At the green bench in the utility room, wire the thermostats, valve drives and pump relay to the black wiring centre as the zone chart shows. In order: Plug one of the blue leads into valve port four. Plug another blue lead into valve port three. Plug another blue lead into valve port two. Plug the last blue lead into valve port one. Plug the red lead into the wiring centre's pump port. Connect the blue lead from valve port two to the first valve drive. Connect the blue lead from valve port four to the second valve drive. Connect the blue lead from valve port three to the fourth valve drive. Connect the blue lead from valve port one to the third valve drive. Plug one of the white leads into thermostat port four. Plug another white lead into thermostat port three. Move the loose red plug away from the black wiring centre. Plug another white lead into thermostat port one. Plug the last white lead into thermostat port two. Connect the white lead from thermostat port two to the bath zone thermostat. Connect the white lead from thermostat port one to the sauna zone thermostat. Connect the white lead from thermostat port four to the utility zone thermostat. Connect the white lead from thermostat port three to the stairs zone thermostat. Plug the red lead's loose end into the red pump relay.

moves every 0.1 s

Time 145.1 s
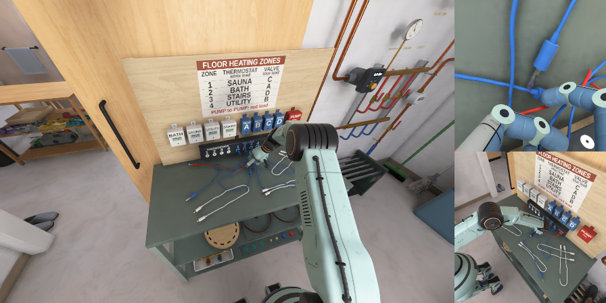C542 R534662409457590510413456521032t500528603i519511632m481511633e553560330

R501487500
R500492500
hold
hold
hold
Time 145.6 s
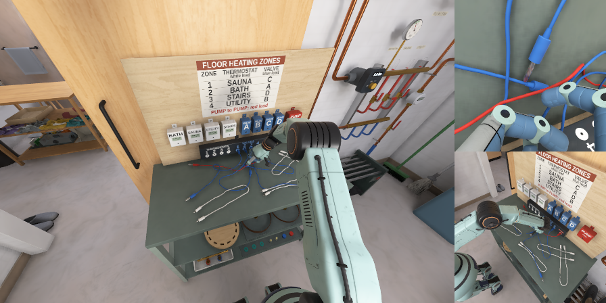C542 R534659409457590510413456521032t500528603i519511632m481511633e553558329

R507501498
R515501495501500500500
R524502493
R529503491
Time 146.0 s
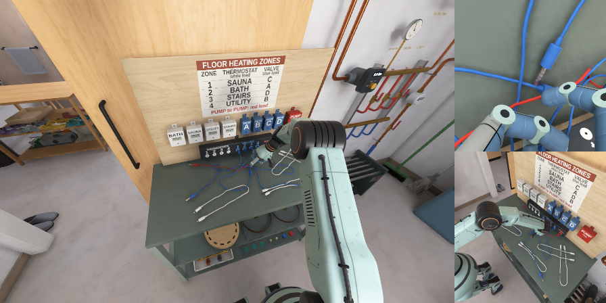C542 R539660408457590511413456521032t500528603i519511632m481511633e556557328

R526503492
R519501495
R510501497
R504501499500501499500
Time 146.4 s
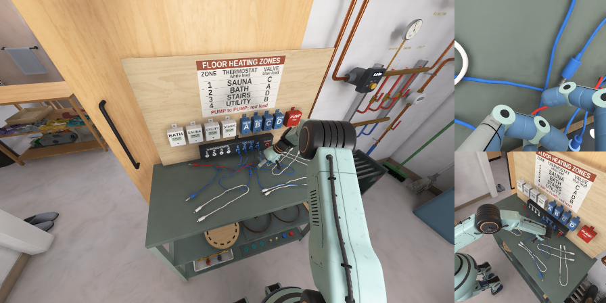C542 R549661405457590511413456521032t500528603i519511632m481511633e560556328

hold
hold
Ri493496502m507496502
hold
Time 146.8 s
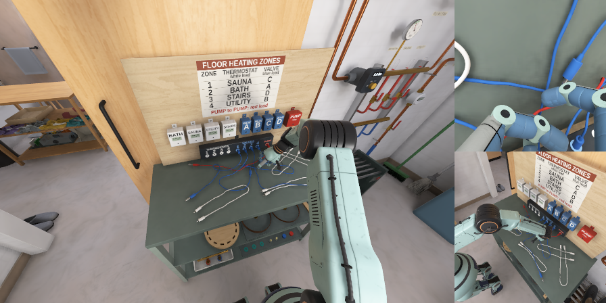C542 R549661405458590511413456522031t500528603i518511633m482511633e560556327

Rm507496502
Ri493496502m507496502
Ri493496501m507496501
Ri493496501m507496501
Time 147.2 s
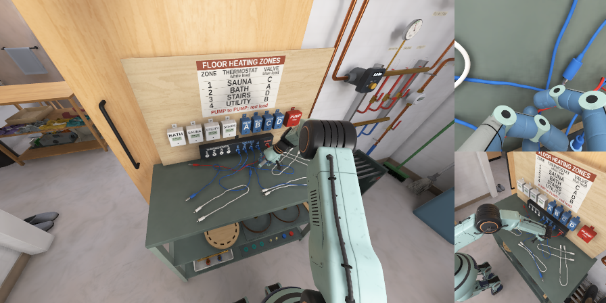C542 R549661405458590511413456522020t500528603i511506635m489506636e560556327

Rt500500498i493496501m507496501
Rt500499497i493496500m507496500
Ri493496500m507496500
Ri493497500m507497500
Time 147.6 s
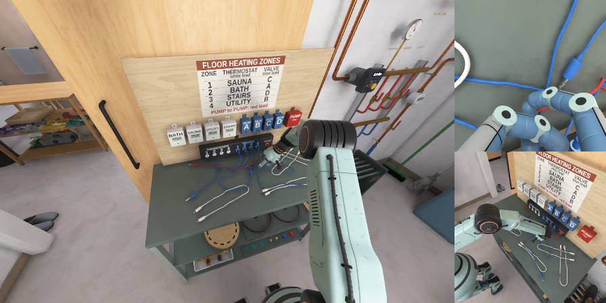C542 R549661405458590511413456522011t500528600i506502639m494502639e560556327

Ri492497500m508497499
Rt500500501
hold
R498505499t500501502
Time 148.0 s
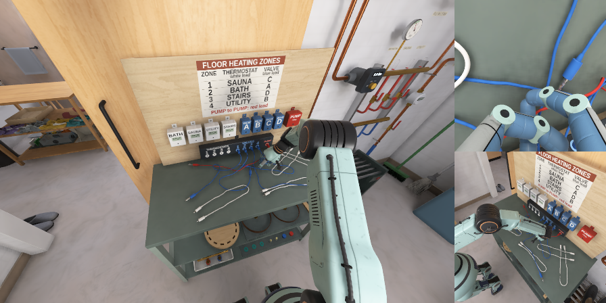C542 R549661405458590511413456522010t500528600i505500642m494500642e560556327

R497510498499500500500t500501502
R498512499
R500510500t500500498
R500505500
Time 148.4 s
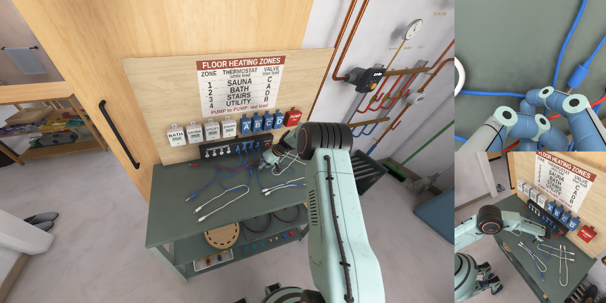C542 R548665404458590510413456522011t500528602i505500642m494500642e560559329

Rt500499498
hold
hold
R507502497t500500501
R515502495
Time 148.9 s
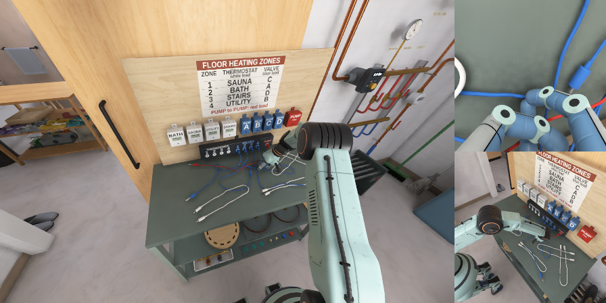C542 R550665404458590510413456522010t500528600i505500642m494501643e561558329

R520501493t500501502
R521501492
R522501492
R522501492t500500498
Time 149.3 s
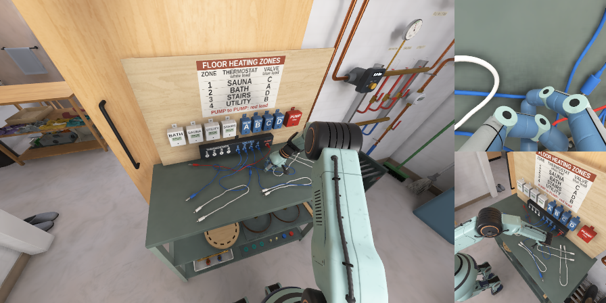C542 R558665401458590511413456522011t500528602i505500642m494501643e565557327

R522501492t500499498
R520498493
R513486495
R504474498
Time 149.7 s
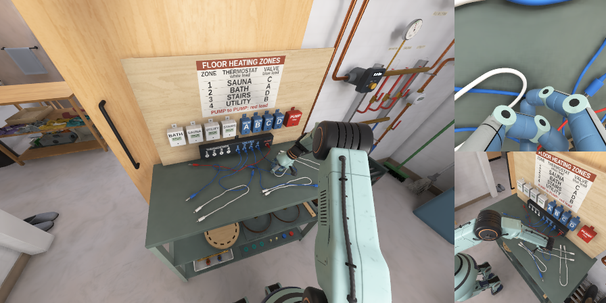C542 R566663398458590511413456522010t500528600i505500642m494500643e569555325

R500471500t500500501
R500477500
R501487500t500501502
hold
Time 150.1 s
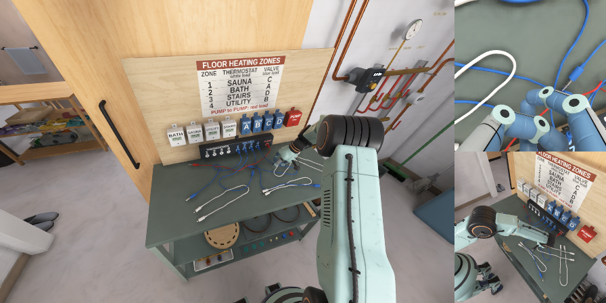C542 R566653398458590510413457522010t500528601i505500642m494500643e568550323

hold
Rt500500498
Ri508508504m493508504
Rt500499498i509508503m492508503
Rm492508502
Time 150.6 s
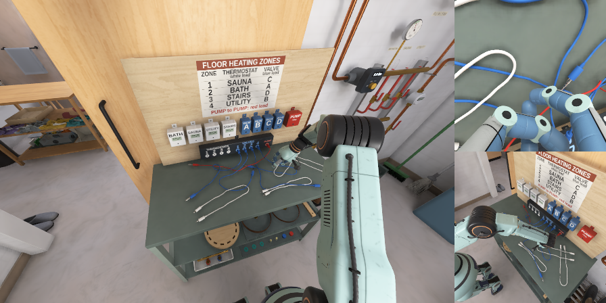C542 R566653398458590510413457522014t500528600i508503644m492503644e568550323

Ri510506502m491506501
Rt500500501i509506502m491505502
Rm493504501
Rt500501502
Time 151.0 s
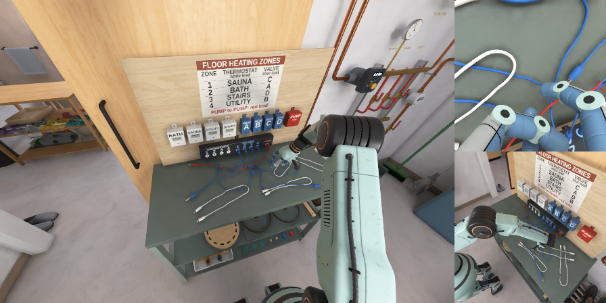C542 R566653398458590510413457522031t500528600i519511646m481511646e568550323

Rt500501502m498501500
hold
hold
R495500499500507501500t500477520i500500489m500500489
R490500497500515500500t500454529
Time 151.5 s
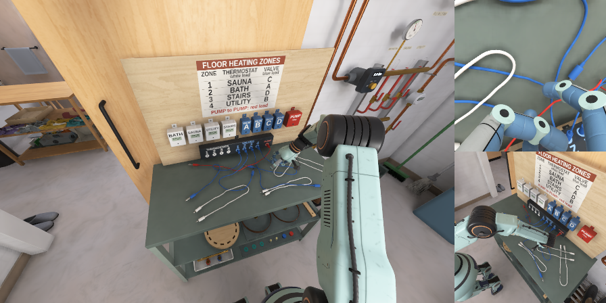C542 R566653398458590511413456523036t500528603i521512647m479512646e567549322

R485499496500523500500t500455525i500500489m501500489
R481499495500528500500t500470512i499500494m501500494
R479499495500530500500t500488502
R480499495500530499500t500495501
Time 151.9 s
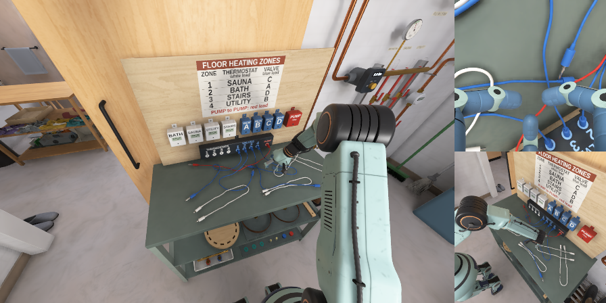C542 R559653397464590526428456553026t500481632i519512634m481511633e561540316

R480500495500531499500t500498501
R479500495500531500500t500499501
R479499496500530500500
R480499496499529500500
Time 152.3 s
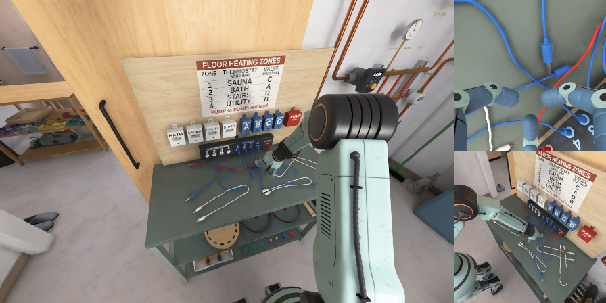C542 R550653395482590540463456582028t500478632i519511633m481511632e552533311

R483501496499525500500
R487501498500519500500
R489502498500517500500
R490502498500516499500
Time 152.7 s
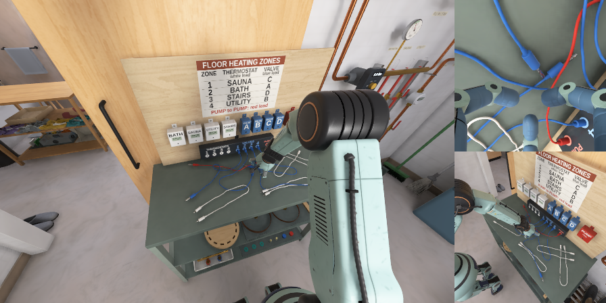C542 R544653394495590544491456589028t500478632i519511633m481511632e545532309

R490504498500515500500
R490506499500515500500
R490507499499515500500
R490507499500515500500
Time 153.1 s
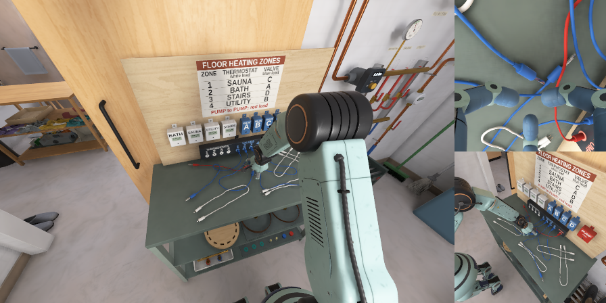C542 R539656393504590543511457589028t500478632i519511633m481511632e540533310

R491509499500515500500
R492510499500514500500
R495507500
R498502500500503500500
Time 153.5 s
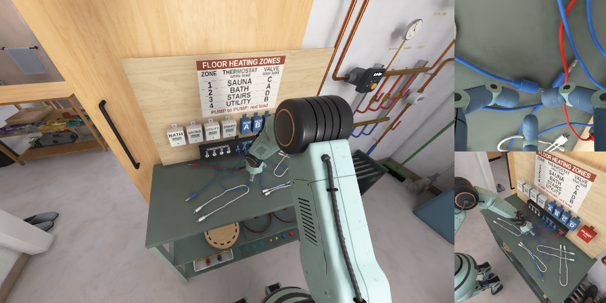C542 R536659393512590542526457586028t500478632i519511633m481511632e536536312

hold
hold
Rt500507503
Rt500508506
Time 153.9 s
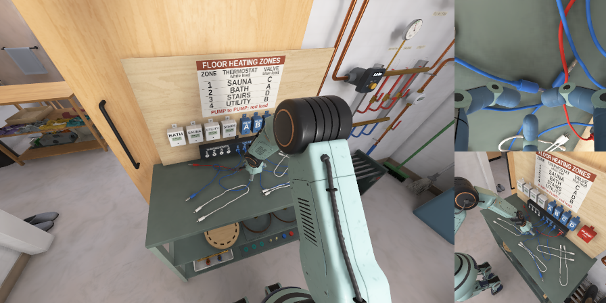C542 R536659393512590542527457586027t500479633i519511633m481511632e536536312

Rt500514498
Rt500520490
Rt500520489
Rt500518487
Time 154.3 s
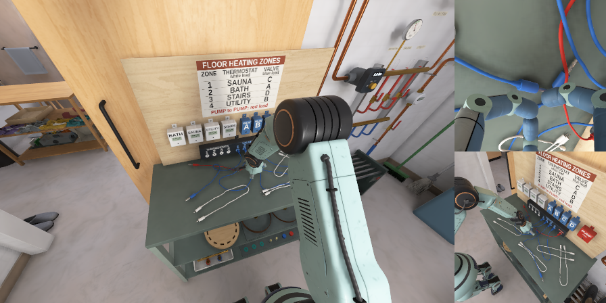C542 R536659393512590542527457586015t500503626i519511633m481511632e536536312

Rt500516485
Rt500515484
Rt500514484
Rt500512486
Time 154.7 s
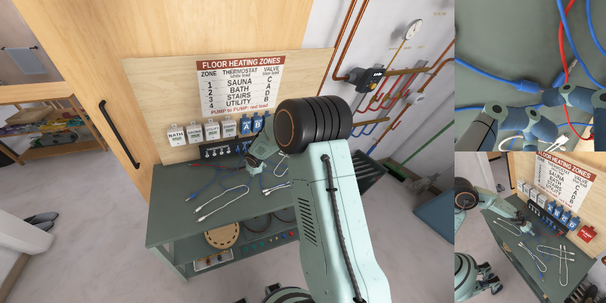C542 R536659393512590542527457586028t500522607i519511633m481511632e536536312

hold
hold
R499507500501501499500t500502499
R498514499t500501501
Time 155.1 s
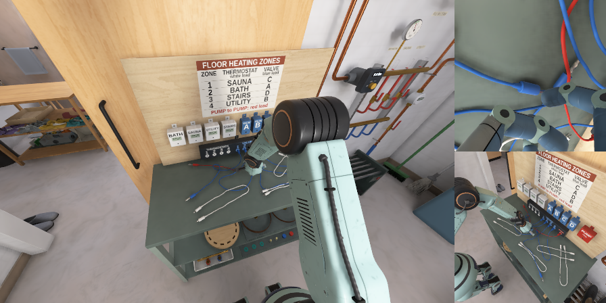C542 R536660393513590542527456586032t500528601i519511633m481511632e536536313

R498516499500501499500t500501502
R498515500
R499513500500501500500
R500510500
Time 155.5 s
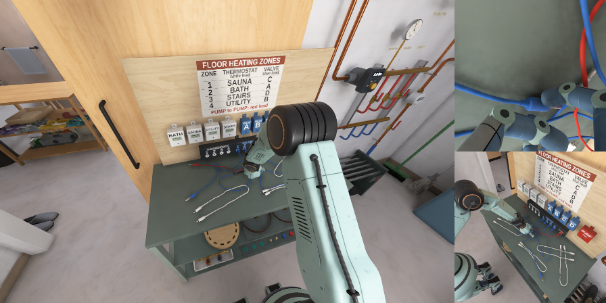C542 R535667393514590542528456585032t500529603i519511633m481511632e534540316

R500506500
hold
hold
hold
Ri494496502m506496502
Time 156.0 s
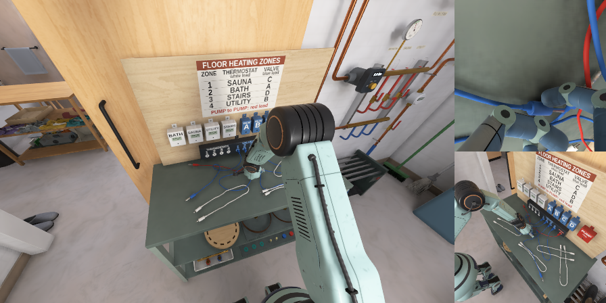C542 R535668393514590542528456585032t500529603i519511633m481511632e534541317

Ri492495500m508495500
Ri492495499m508495499
Ri491494496m509494496
Ri490493495m510495496
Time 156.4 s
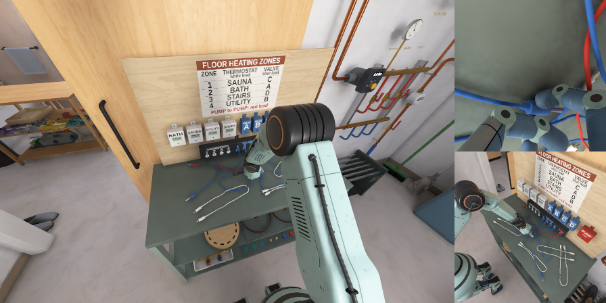C542 R535668393514590542528456585022t500528603i513507634m487506633e534541317

Ri490493494m510496496
Ri489495493
hold
hold
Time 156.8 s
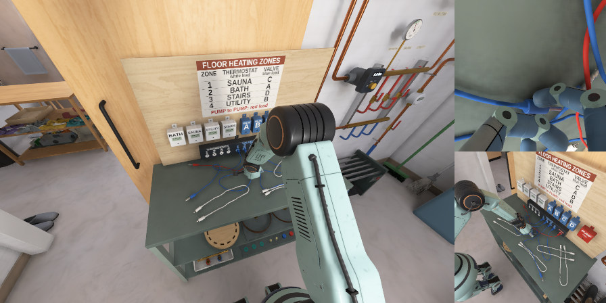C542 R535668393514590542528456585021t500528603i513505634m487504634e534541317

R498498495t500499497
R497493491i489497494
R497487493
R499484496
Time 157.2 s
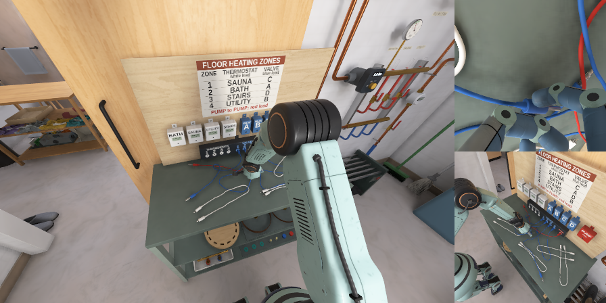C542 R534665390514590542528456585020t500528600i513504634m487503634e534538314

R500484498
R500486500
R500492500
hold
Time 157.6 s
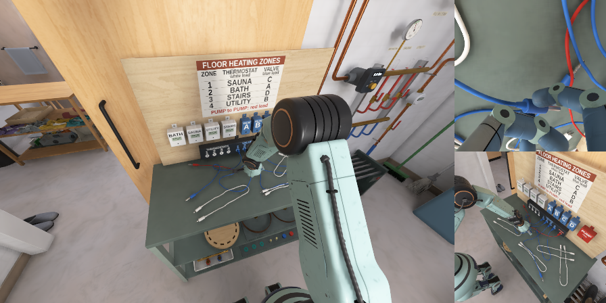C542 R534659390514590542528456585020t500528600i513504634m487503634e535535311

hold
hold
R500491502500499500500
R499480503500498500500
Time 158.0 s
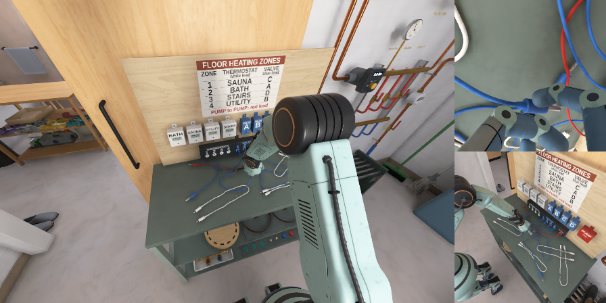C542 R534658390514590542528456585020t500527600i513504634m487503634e535534310

R499470504500497500500
R499462505499497500500
R499459506499496500500
R498458507499496500500
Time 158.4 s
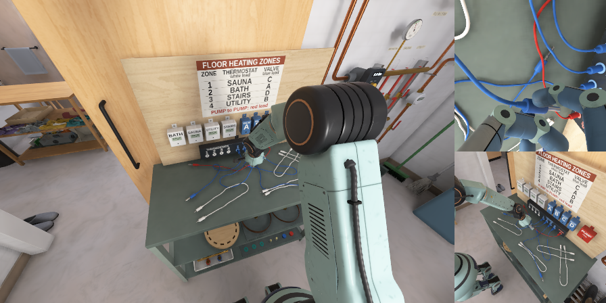C542 R534640393512590542523456587020t500528600i513504634m487503634e537527303

R498458509499495500500
R497460513499492501500
R496466521498487501500
R495474529498483500500
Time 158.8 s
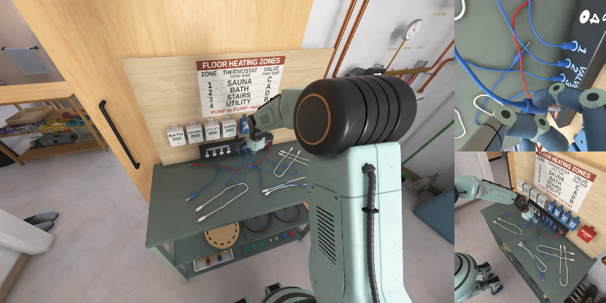C542 R532624400505591541510458590020t500527600i513504634m487503634e539524299

R494486535498479500500
R494495538497478500500
R494497537498479500500
R494498533499481500500
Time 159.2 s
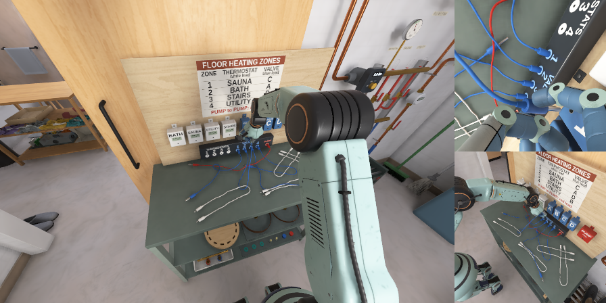C542 R529621415493592537481462591020t500528600i513504634m487503634e540532309

R496506521499488500500
R498514510
R499512503
R500504500501500500500
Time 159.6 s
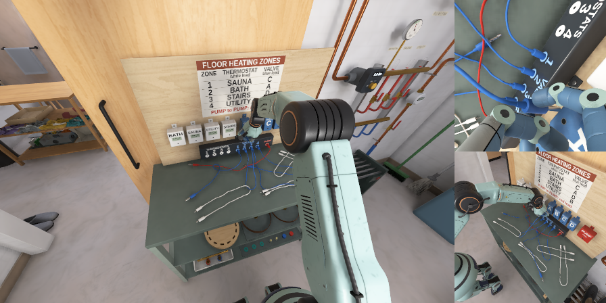C542 R528625419490593536475463589020t500528600i513504634m487503634e541538315

hold
hold
hold
R502499503501500500500
R504498506502499501500
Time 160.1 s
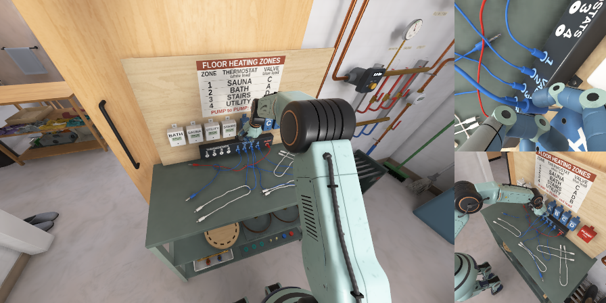C542 R528625419490593536475462589020t500527600i513504634m487503634e541538315

R505498507503499501500
R505498507503499501500
R504498507
R502499507501500501500
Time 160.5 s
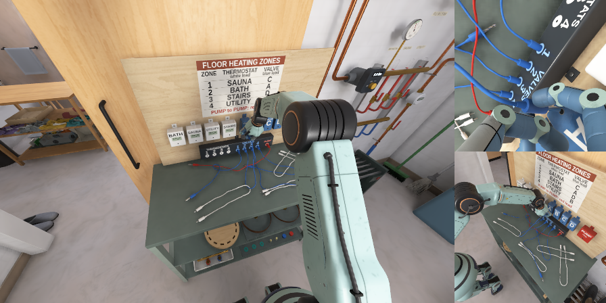C542 R530624423488591540474459587020t500528600i513504634m487503634e542539316

R499500507
R498500506501500500500
R497500505
R497500504
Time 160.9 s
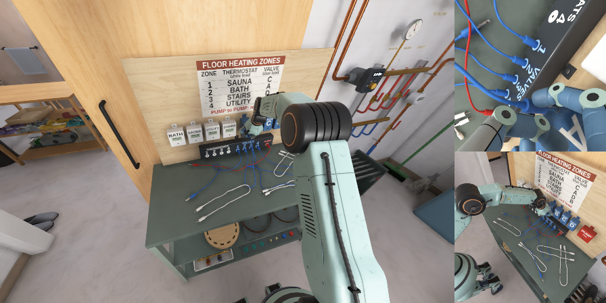C542 R530624426488591541474458587020t500527600i513504634m487503634e542541318

R498501504
R500501505
R501500505
R500499506
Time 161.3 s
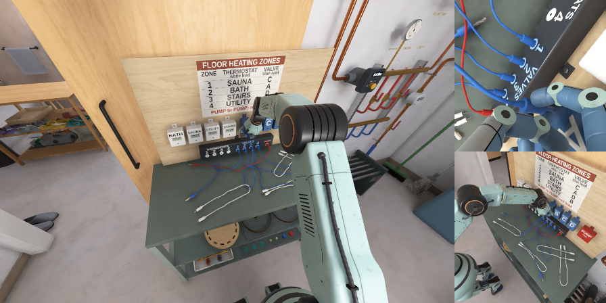C542 R530624427488591541474458587020t500528600i513502633m488501633e542542319

R498498506
R497499506
R497500506
R497501506
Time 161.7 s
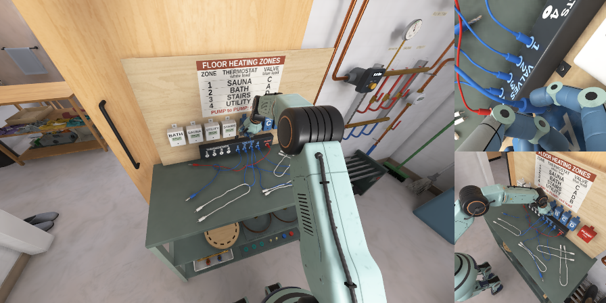C542 R529623429488591541474458587019t500527600i513501633m487500633e541544320

R498501506
R499500506
hold
R500501504
